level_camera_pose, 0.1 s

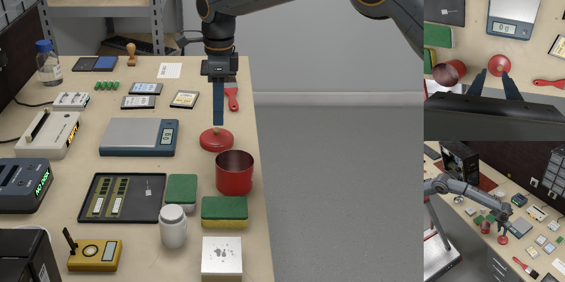R 11 543 924, 0 100 0, 2 0 100, 46. Camera 639, 0 56 83, 100 1 0
R503636481500600500502500600046

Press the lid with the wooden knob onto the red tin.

R502639486499600501502499600046
